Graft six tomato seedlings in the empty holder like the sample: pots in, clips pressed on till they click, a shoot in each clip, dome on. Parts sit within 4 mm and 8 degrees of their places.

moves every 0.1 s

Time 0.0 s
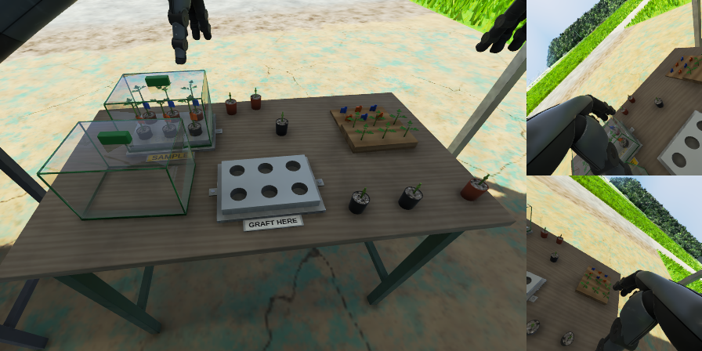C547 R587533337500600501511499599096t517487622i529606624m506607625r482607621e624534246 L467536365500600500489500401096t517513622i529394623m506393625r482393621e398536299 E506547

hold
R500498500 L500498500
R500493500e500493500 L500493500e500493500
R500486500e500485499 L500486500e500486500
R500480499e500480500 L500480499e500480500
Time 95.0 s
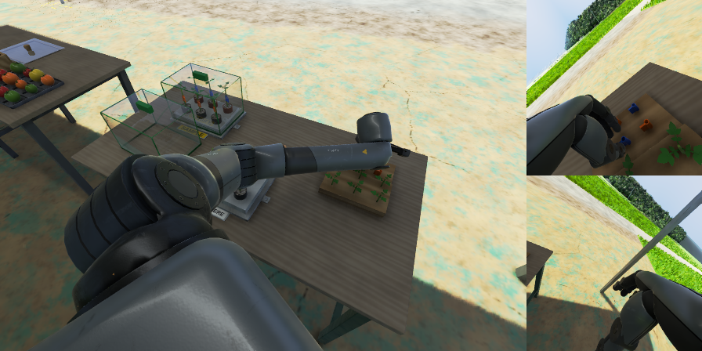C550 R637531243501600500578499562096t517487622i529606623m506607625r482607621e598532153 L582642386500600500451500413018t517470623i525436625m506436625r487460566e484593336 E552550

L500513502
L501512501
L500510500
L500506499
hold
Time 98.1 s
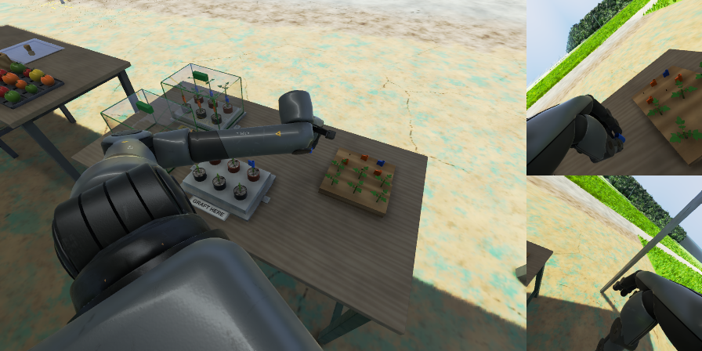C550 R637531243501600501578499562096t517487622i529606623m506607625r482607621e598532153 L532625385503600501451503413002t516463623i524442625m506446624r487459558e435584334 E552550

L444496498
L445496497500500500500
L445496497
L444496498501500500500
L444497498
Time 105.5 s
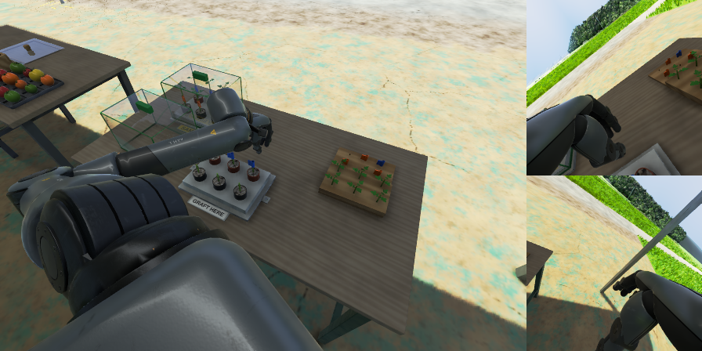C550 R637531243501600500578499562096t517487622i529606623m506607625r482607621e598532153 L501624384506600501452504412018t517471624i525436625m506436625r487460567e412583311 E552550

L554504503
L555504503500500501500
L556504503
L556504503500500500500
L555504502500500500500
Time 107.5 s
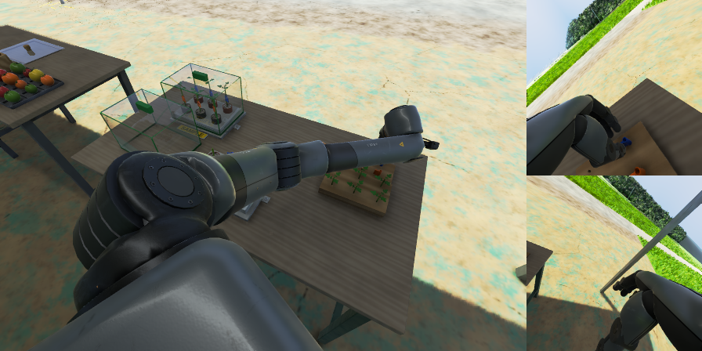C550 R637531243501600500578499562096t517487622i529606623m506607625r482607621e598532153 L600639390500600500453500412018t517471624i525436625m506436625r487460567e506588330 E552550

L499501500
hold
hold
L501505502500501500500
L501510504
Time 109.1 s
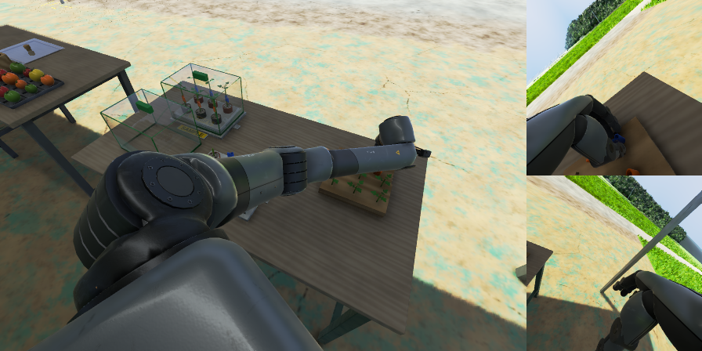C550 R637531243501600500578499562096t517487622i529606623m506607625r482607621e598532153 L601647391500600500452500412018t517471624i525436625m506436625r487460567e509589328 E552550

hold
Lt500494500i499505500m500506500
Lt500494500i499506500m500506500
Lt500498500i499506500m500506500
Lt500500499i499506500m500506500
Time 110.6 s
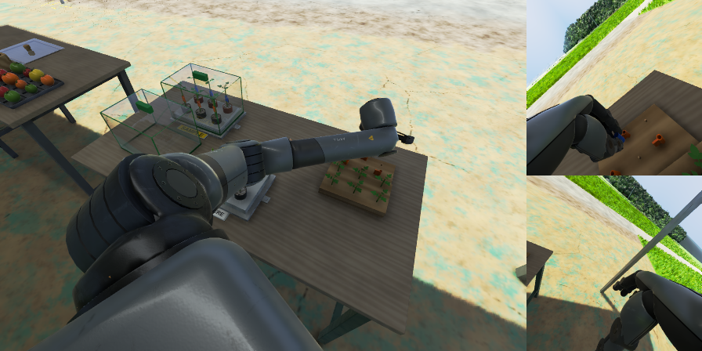C550 R637531243501600501578499562096t517487622i529606623m506607625r482607621e598532153 L582634391501600501449501414002t517463624i524443625m506446624r487459560e488592336 E552550

L446493501500503499500r500499498
L446494500500503500500
L447494500500503500500e445495501
L446494500499503500500
L446494500499503500500
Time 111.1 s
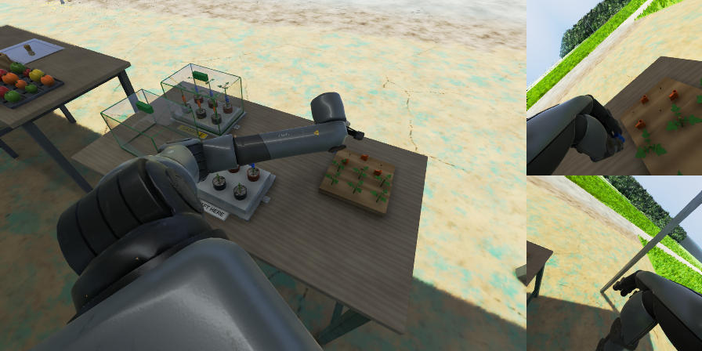C550 R637532243500600500578499562096t517487622i529606623m506607625r482607621e598532153 L553631391502600501444502417002t517463624i524443625m506446624r487458558e457592337 E552550

L446495501500503500500
L446495501500503500500
L446494501500502500500
L447494500500502500500
L447494500500503500500
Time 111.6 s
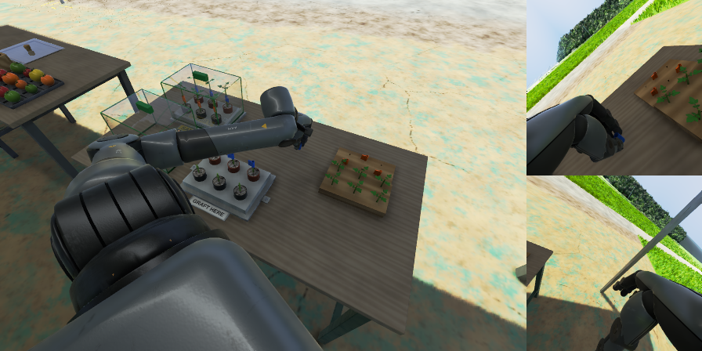C550 R637531243501600500578499562096t517487622i529606623m506607625r482607621e598532153 L528628391503600502441503419002t517463624i524443625m506446624r487458558e430584330 E552550

L446494500500503500500
L446494500500503500500
L446495500499502500500
L447495501500502500500
L447495501500503500500
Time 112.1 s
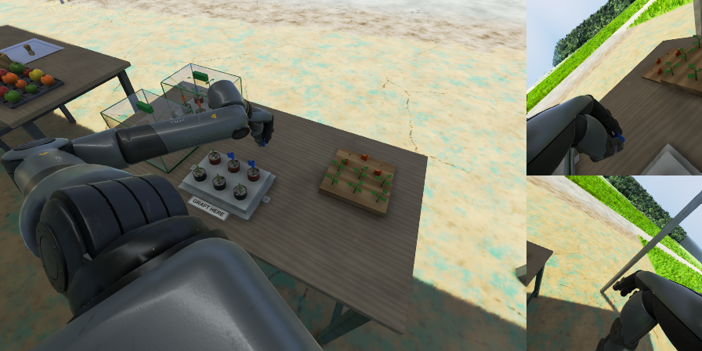C550 R637531243501600500578499562096t517487622i529606623m506607625r482607621e598532153 L496625392504600502436504423002t517463624i524443625m506446624r487458558e410574316 E552550

L446494500500503500500
L446494500500502500500
L447495500500502500500
L449497500500503500500e490506472
L453499500500503500500e495514475
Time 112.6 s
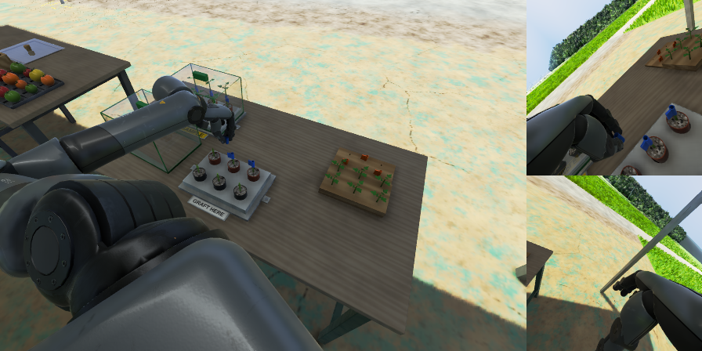C550 R637531243501600501578499562096t517487622i529606623m506607625r482607621e598532153 L468622392505600502432505427002t517463624i524443625m506446624r487458558e400571300 E552550

L462502500500502500500e500517482
L475506500e502514488
L487507500e502508495
hold
Lt502493498i499507498m500501500r500499500
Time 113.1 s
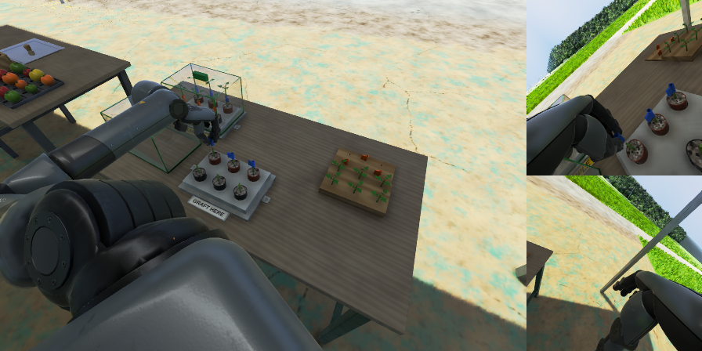C550 R637531243501600500578499562096t517487622i529606623m506607625r482607621e598532153 L458624392505600502431505427002t517463624i524443625m506446624r487458558e400577293 E552550

L500500500
hold
L499501499500501499500
L499503498500501498500
L498504497501500498500
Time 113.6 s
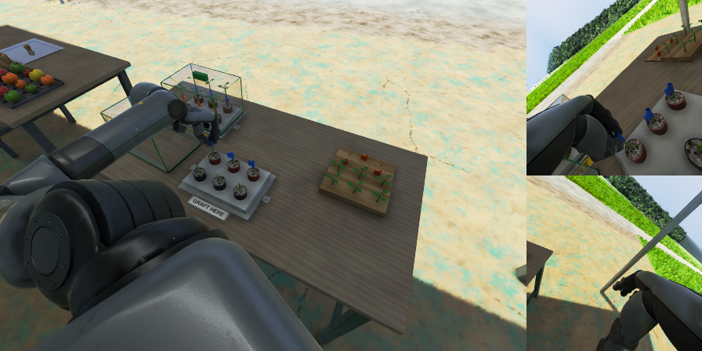C550 R637531243501600500578499562096t517487622i529606623m506607625r482607621e598532153 L458625391507600502431506428002t517463624i524443625m506446625r487458558e400577293 E552550

L498504497501499498500
L499504498501500498500
L501505501
L501506503
L501505504
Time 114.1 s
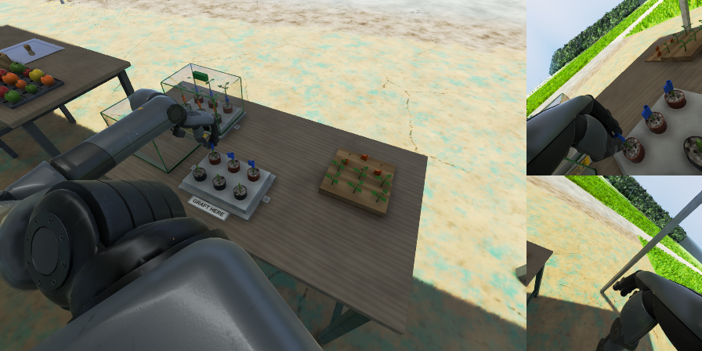C550 R637531243501600500578499562096t517487622i529606623m506607625r482607621e598532153 L458628392509600503431509428002t517463624i524443625m506446625r487458558e401579291 E552550

L501505502
L500504500
L499503499
hold
hold
hold
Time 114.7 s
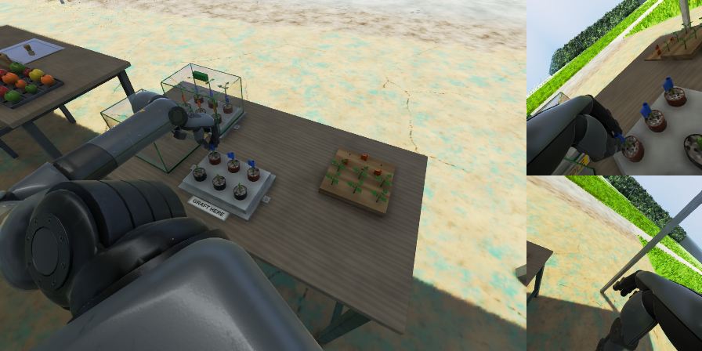C550 R637531243501600500578499562096t517487622i529606623m506607625r482607621e598532153 L458629392509600503431509428002t517463624i524443625m506446625r487458558e401580292 E552550

L500500499t502489496i499509496m500503498
L500501499t503482494i499512495m500506497
L500503500t503480493i499513495m500507497r500500499
L500504500m500506498
L500506500i499513495m500504498
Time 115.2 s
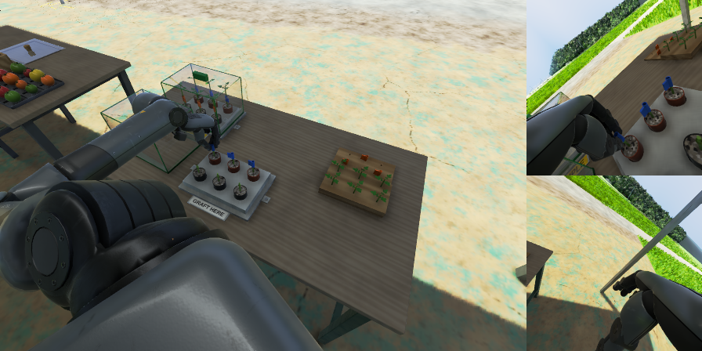C550 R637531243501600501578499562096t517487622i529606623m506607625r482607621e598532153 L458630392509600504431509428000t516461623i524443625m506447624r486458557e401580292 E552550

L500508500i499514494r500500499
L500509500
L500510500
hold
L500509500
L500505500
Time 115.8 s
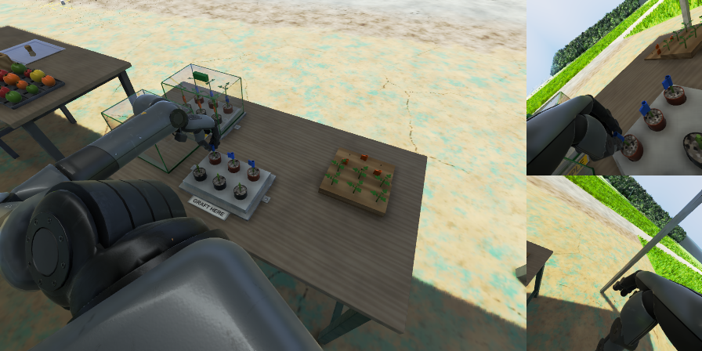C550 R637532243501600501578499562096t517487622i529606623m506607625r482607621e598533154 L458631393509599504431509428000t516461623i524443625m506447623r486458557e401580292 E552550

L500501500
L500497500
L500494500
L501494500
hold
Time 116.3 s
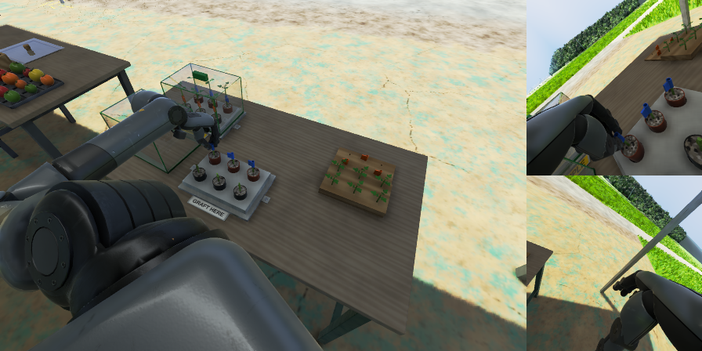C550 R637531243501600500578499562096t517487622i529606623m506607625r482607621e598532153 L458629391509600503431508428000t516462623i524443625m506447624r486458557e401579291 E552550

hold
hold
L499501500
L499502500
L499503500
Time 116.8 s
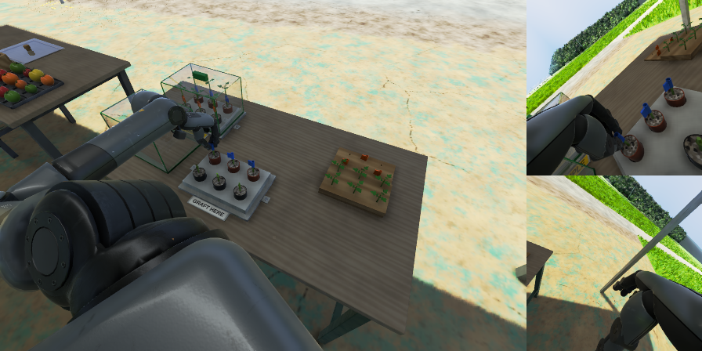C550 R637531243501600500578499562096t517487622i529606623m506607625r482607621e598532153 L458629391509600503431508428000t516462623i524443625m506447624r486458557e401580291 E552550

L500503500
L500503500
L500502500
L500501500
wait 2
L500501500t502491497i499507497m500502499
Lt500501500i500501500m500501500
Li500499500m500499500
Lt500501500i500498500m500498500
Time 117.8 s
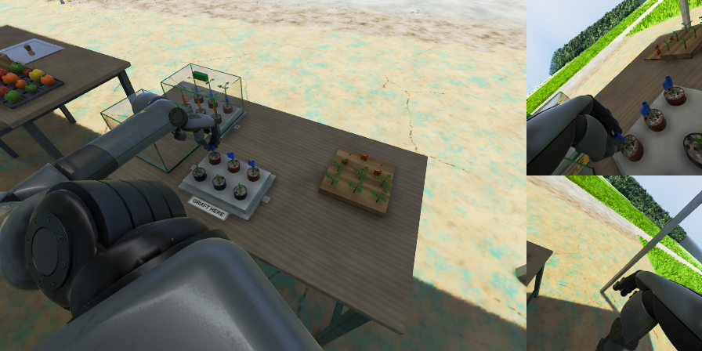C550 R637531243501600500578499562096t517487622i529606623m506607625r482607621e598532153 L458630392509600503431509428003t516463624i525441625m506446624r486458557e401580292 E552550

Lt500501500i500498500m500497500
Lt500503500i500498500m500497500
Lt500508500i501494500m500492501r500501504
Lt501507500r500501505
Lt501504500i500497500r500501505
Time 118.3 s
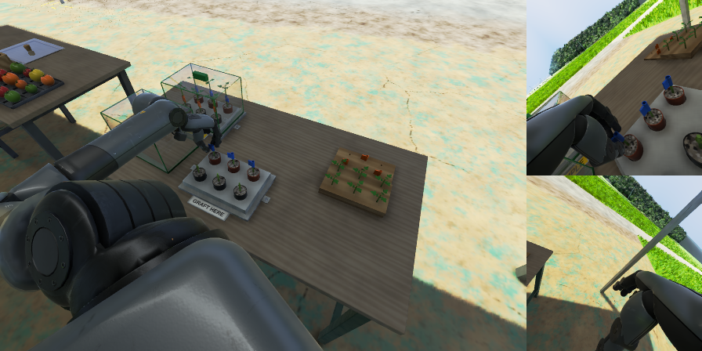C550 R637531243501600500578499562096t517487622i529606623m506607625r482607621e598532153 L458630392509600503431509428017t516470624i525435625m506438625r487459561e401580291 E552550

Lm500497500r500501505
Lr500501505
hold
L500495500
L500486500r500500501
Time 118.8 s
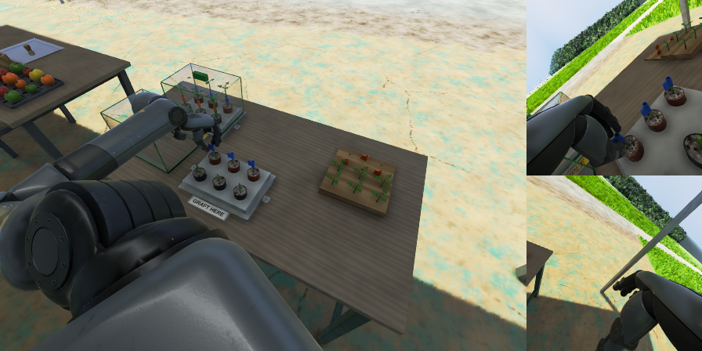C550 R637531243501600500578499562096t517487622i529606623m506607625r482607621e598532153 L458629392509600503431509428018t517470624i525436625m506436625r487460566e401580291 E552550

L509481500500499500500
L524482500499498501500
L539489501498497502500
L550498502497497503500
L554504502497497503500
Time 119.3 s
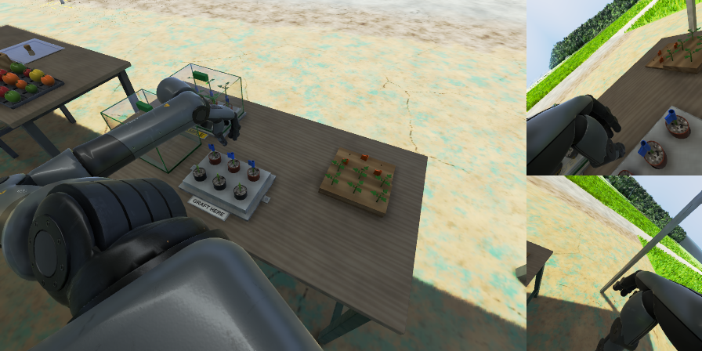C550 R637531243501600500578499562096t517487622i529606623m506607625r482607621e598532153 L476623392505600500434504425018t517470624i525436625m506436625r487460566e403579299 E552550

L555505501498496502500
L555505501498496502500
L556505501498496502500
L556505501498496502500
L556505501498497502500e532503537
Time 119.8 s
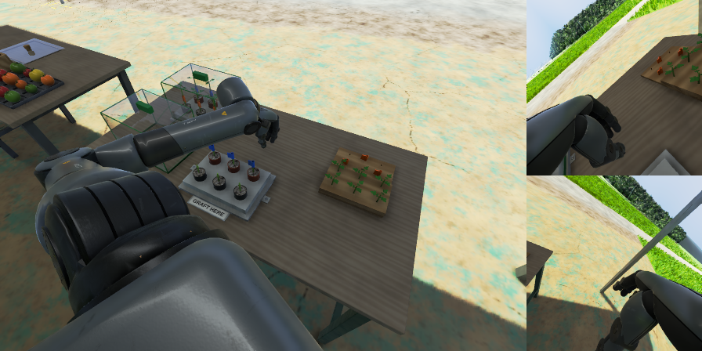C550 R637531243501600500578499562096t517487622i529606623m506607625r482607621e598532153 L505626392501600496440498420018t517470624i525436625m506436625r487460566e416582318 E552550

L555505501497497502500e536504535
L555505501497496502500
L556504500498496502500
L556504500498497502500
L556504501498497502500
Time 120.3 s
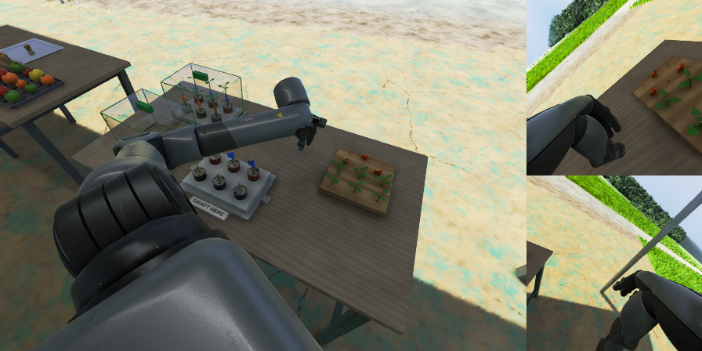C550 R637531243501600500578499562096t517487622i529606623m506607625r482607621e598532153 L535629392496600491446490417018t517470624i525436625m506436625r487460566e439586335 E552550

L556505501498497502500
L556505501498497502500
L556504501498496502500
L552507500498496502500
L546514500498497502500
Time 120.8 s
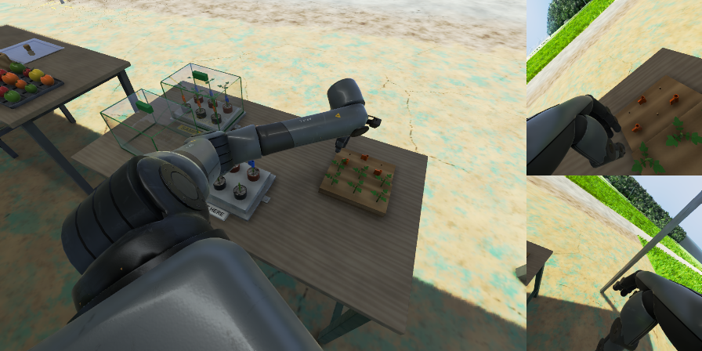C550 R637531243501600500578499562096t517487622i529606623m506607625r482607621e598532153 L564633393492599486452484414018t517470624i525436625m506436625r487460566e470590340 E552550

L533519500499498501500
L517519500
L505515501500499500500
L500507501
L499502500500500499500
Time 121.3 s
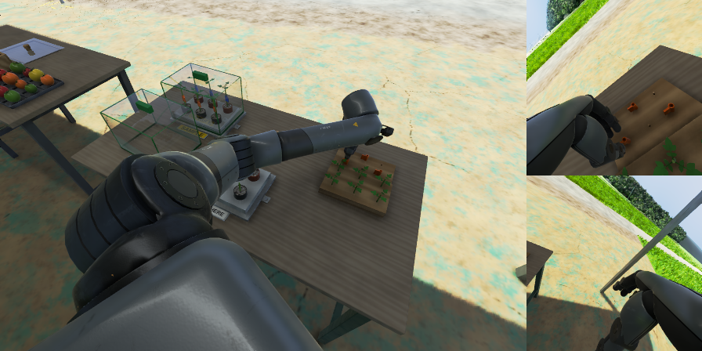C550 R637531243501600500578499562096t517487622i529606623m506607625r482607621e598532153 L571640393491598485454482413018t517470624i525436625m506436625r487460566e482591338 E552550

hold
hold
L500507500
L500515501500501500500
L500518501
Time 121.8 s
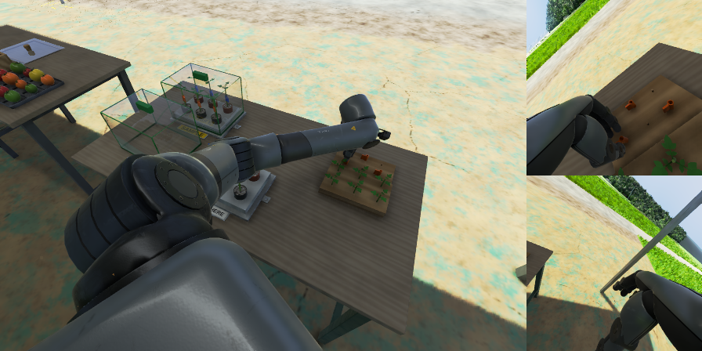C550 R637531243501600500578499562096t517487622i529606623m506607625r482607621e598532153 L571644393492598485453483413018t517470624i525436625m506436625r487460566e482592338 E552550

L500515500
L499509499
hold
L500500500
hold
Lt500497500i500504500m500503500
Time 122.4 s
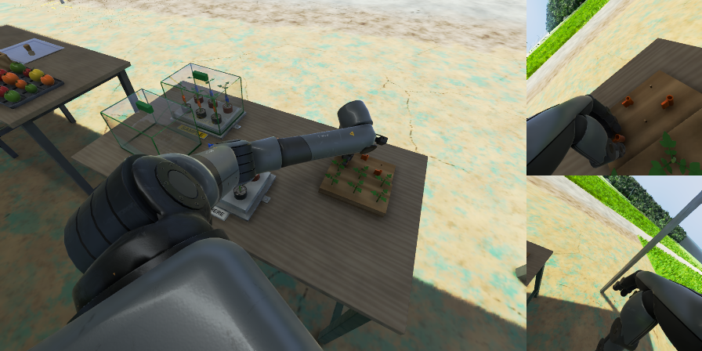C550 R637531243501600500578499562096t517487622i529606623m506607625r482607621e598532153 L571647393492598485453483413018t517470624i525436625m506436625r487460566e482593337 E552550

Lt500495500i499506500m500505500
Lt500495500i499506500m500505500
Lt500495500i499507500m500505500
Lt500495500i499507500m500505500
Lt500497500i500504499m500505500
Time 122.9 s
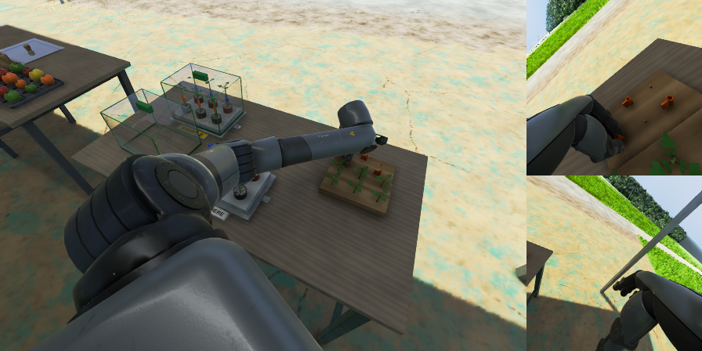C550 R637531243501600500578499562096t517487622i529606623m506607625r482607621e598532153 L571647393492598485453483413005t517465624i524443626m506443625r487460566e482593337 E552550

Lt500500499i500501499m500505500
Lt501496499i500506499m500501500
Lt501492498i499508499m500501499r500500499
Lt501490498i499509498r500500497
L500499500m500502499
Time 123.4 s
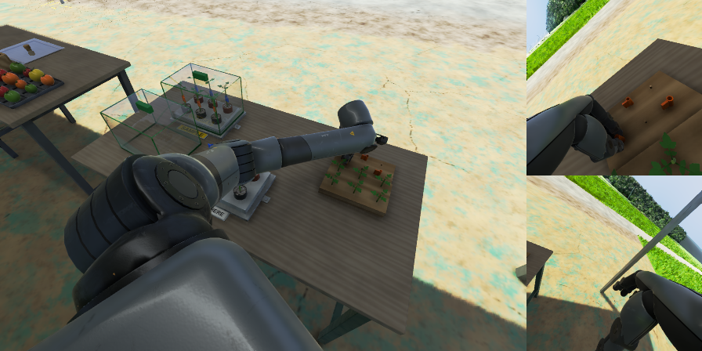C550 R637531243501600500578499562096t517487622i529606623m506607625r482607621e598532153 L571647393492599485453483413003t516464624i524444626m506446624r487460565e482593337 E552550

L499494500t501492498m500502499r500500497
L499486500r500500497
L498476499500501500500
L494470497500504499500r500500497
L483471493501508498500
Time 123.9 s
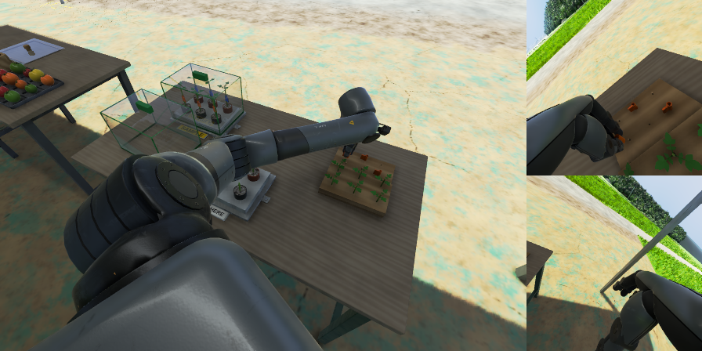C550 R637531243501600500578499562096t517487622i529606623m506607625r482607621e598532153 L569636392492599486449484415002t516464624i524444626m506446624r487460561e479591339 E552550

L470475488501512498500e456495506
L460482484501514497500r500499498e445494502
L454489481501515497500
L452493480500516497500
L452494480500516497500
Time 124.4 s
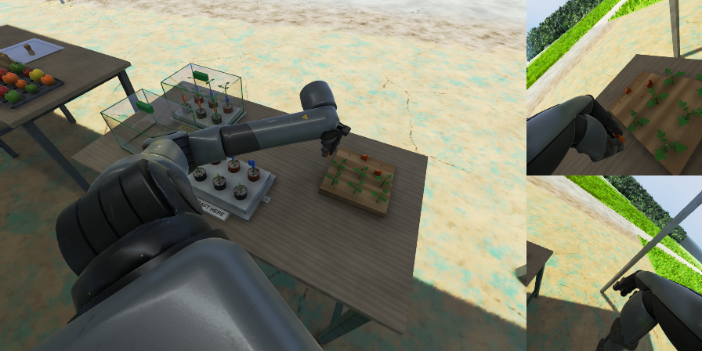C550 R637531243501600500578499562096t517487622i529606623m506607625r482607621e598532153 L547629383494599490428489432002t516464624i524444626m506446624r487459558e451588338 E552550

L453494480501515497500
L453494480501515497500
L453493480501516497500
L452493480501516497500
L452494480501515497500
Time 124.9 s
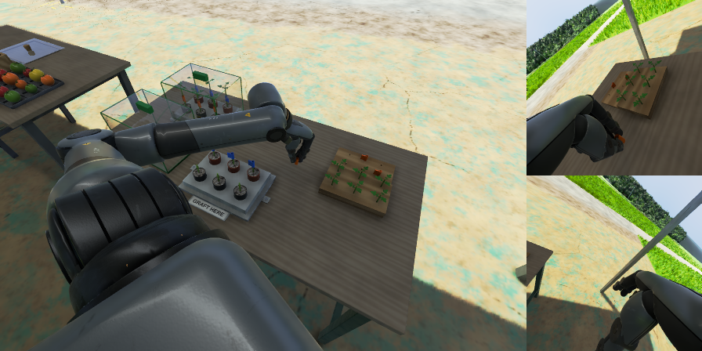C550 R637531243501600500578499562096t517487622i529606623m506607625r482607621e598532153 L522625373498600495411496455002t516464624i524444626m506446624r487459558e422578327 E552550

L452494481500515497500e462489465
L453494481500516497500
L453494481501516497500
L452494481501515497500
L452494481501515498500
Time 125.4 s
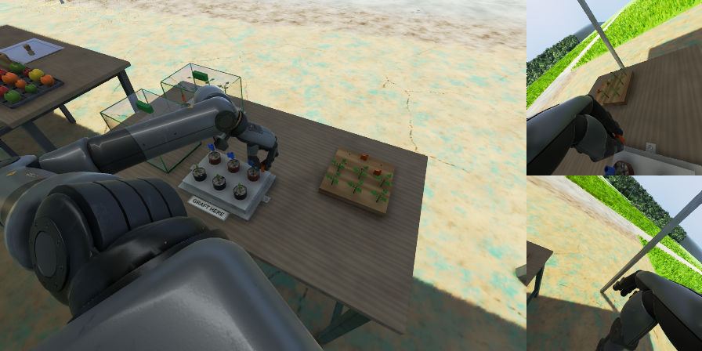C550 R637531243501600500578499562096t517487622i529606623m506607625r482607621e598532153 L497622362503600497402502482002t516464624i524444626m506446624r487459558e404575306 E552550

L458496484501514498500
L467500487501513498500
L477506492500509498500
L486510496t503492498i499508497r500499500
L493507498
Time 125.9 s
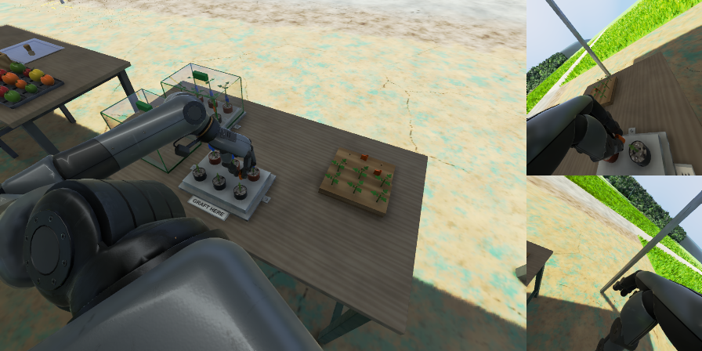C550 R637531243501600500578499562096t517487622i529606623m506607625r482607621e598532153 L483624357505600498400505498002t516464624i524444626m506446624r487458558e400576293 E552550

hold
L500500500
hold
L500500500500500501500
L499501499499500502500
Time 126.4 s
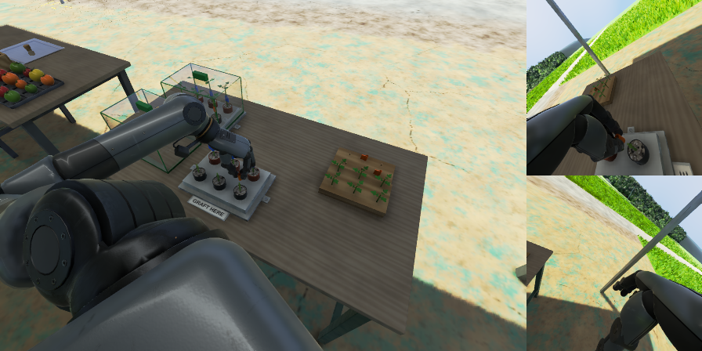C550 R637531243501600500578499562096t517487622i529606623m506607625r482607621e598532153 L483624357504600498400504498002t517464624i524444626m506446624r487458558e400576292 E552550

L497502498498500504500
L497503498497500505500m500500499
L498503498498500504500
L500504500499500502500
L502505501
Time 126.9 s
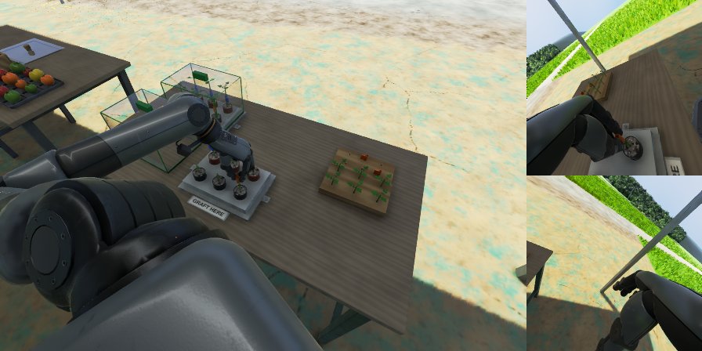C550 R637531243501600500578499562096t517487622i529606623m506607625r482607621e598532153 L482626356498600494400498498003t517464624i524444626m506446624r487458558e400574295 E552550

L503505502
L502504502
L501504500
L499504499
L499503499
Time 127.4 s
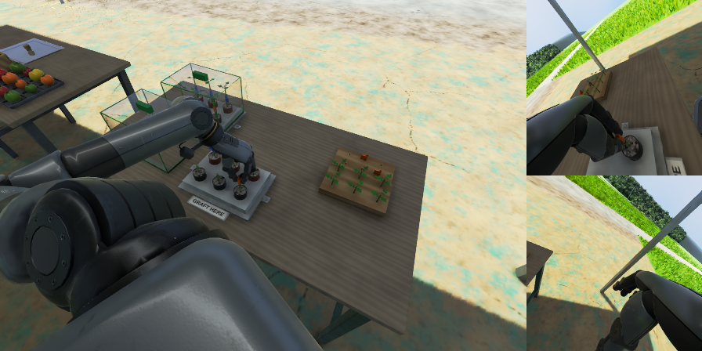C550 R637531243501600500578499562096t517487622i529606623m506607625r482607621e598532153 L483628356498600494400498498003t517464624i524444626m506446623r487458558e400574296 E552550

hold
hold
hold
L500500500t501487496i499511496m500502500
L500501500t502481492i499514494m500505498
L500503500t503479492i499515494m500506498r500500499
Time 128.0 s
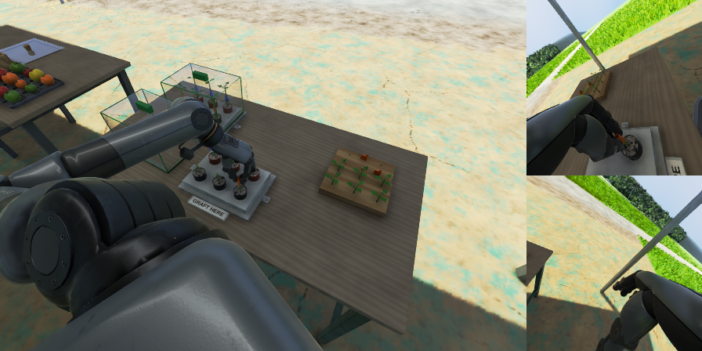C550 R637531243501600500578499562096t517487622i529606623m506607625r482607621e598532153 L483629356498600494400498498001t516463624i524444626m506446624r487458558e400575295 E552550

L500504500t504479492i499516494m500507497
L500505500
L500506500m500505498r500499499
L499507500
L499508500
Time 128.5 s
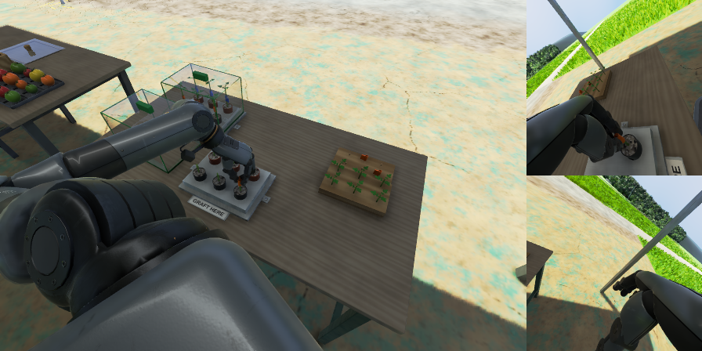C550 R637531243501600501578499562096t517487622i529606623m506607625r482607621e598533153 L483630357499600495400498498000t515462623i524444626m506447623r486457557e400575296 E552550

L499508500
L499507500
L499503500
L499499500
L500496500
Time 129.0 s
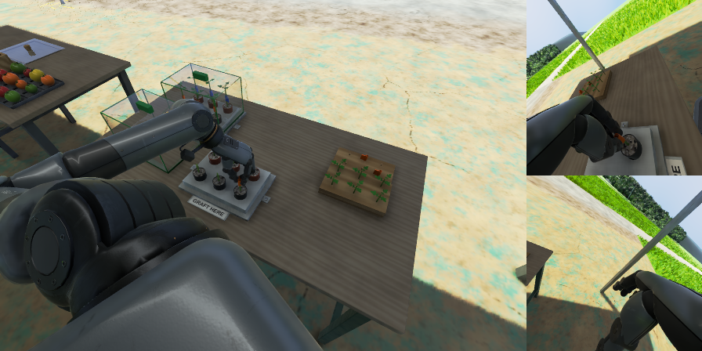C550 R637531243501600501578499562096t517487622i529606623m506607625r482607621e598532153 L483630357498600494400498498000t515462623i524444626m506447624r486457557e400575296 E552550

L500493500
L500493499t505486496i499514495m500502500
hold
Lt505486495m500502499
Lt504485495
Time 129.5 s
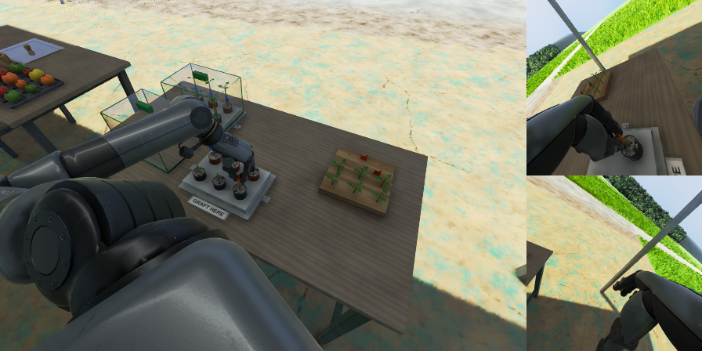C550 R637531243501600501578499562096t517487622i529606623m506607625r482607621e598532153 L483627356498600494400498498001t517463624i524444626m506447624r486457557e400575295 E552550

hold
L499501499501500498500
L498503499503500497500
L498503499503500497500t504484494i499515494
L499503499t504483494
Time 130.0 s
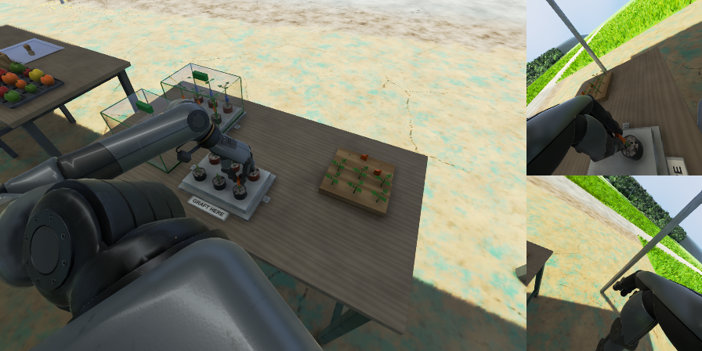C550 R637531243501600500578499562096t517487622i529606623m506607625r482607621e598532153 L482628356502600497400502498001t517463624i524444626m506447624r486457557e400576292 E552550

L500503500m500503499
L500503500i499515494
Lt504482494i499516494
hold
Lt504481493
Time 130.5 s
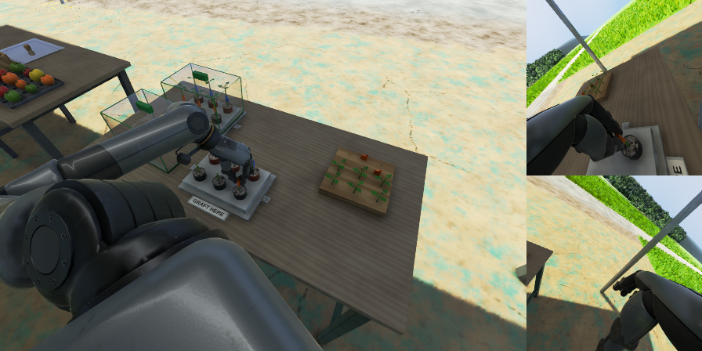C550 R637531243501600500578499562096t517487622i529606623m506607625r482607621e598532153 L482629356502600497400502498001t516463624i524444626m506447624r486457557e400576292 E552550

L500501500i499517493m500504498
hold
Lt505480492
Lt502490497i499509497m500502499
Lt501500500i500499500m500500501
Lt500501500m500499500
Lt500501500i500498500m500498500
Lt500501500i500498500m500497500
Lt500502500i500497500m500496500
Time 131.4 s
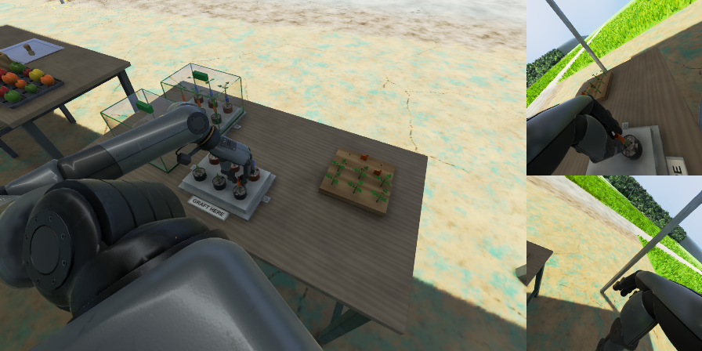C550 R637531243501600500578499562096t517487622i529606623m506607625r482607621e598532153 L482630356502600497400502498006t516465624i524442626m506445624r486457557e400576292 E552550

Lt501508499i501488500m500491500r500502504
Li501491499r500503506
Lt501505500i500496499r500503507
Lt500501500r500501505
L500495500t500499500i500502499r500500504
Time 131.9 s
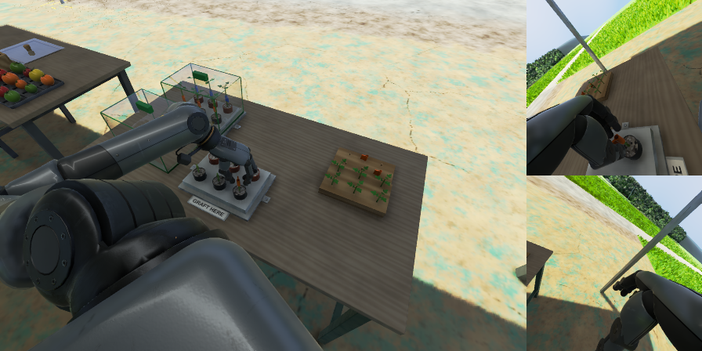C550 R637531243501600500578499562096t517487622i529606623m506607625r482607621e598532153 L482629356502600497400502498020t517472624i525435625m506436624r487460564e400576292 E552550

L500487500e498494501
L506483502t500499500r500500502
L518484506500498500500i500501500
L530489512500493500500
L538496515500488501500
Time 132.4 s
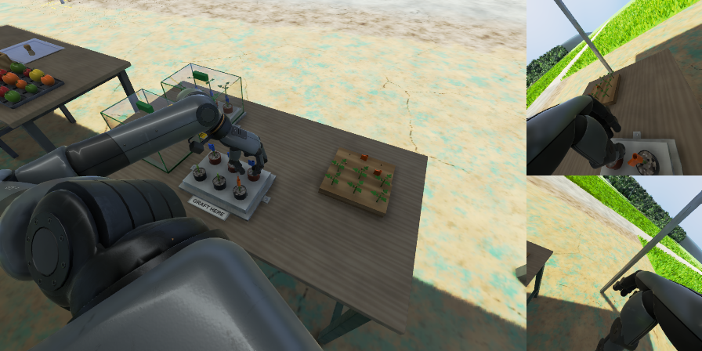C550 R637531243501600501578499562096t517487622i529606623m506607625r482607621e598532153 L491622360502600497400501491018t517471623i525436625m506436624r487460566e401575298 E552550

L544501517500485501500
L547503518500485500500
L548504518501485500500
L548505518501486500500
L549506518501486500500
